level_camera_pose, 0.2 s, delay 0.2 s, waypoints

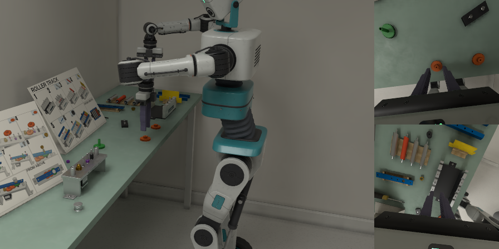R -173 535 2200, 0 100 0, 100 0 -6, 20. L -157 656 1804, 0 100 -1, 24 1 97, 40. Base. Camera 719, 1 33 94, 100 -4 0
R457634800500600500600500494020 L461664701500600499524501597040 B500500500

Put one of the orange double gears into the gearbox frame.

R457634800500600500600500493020 L461665701500600500525500597040
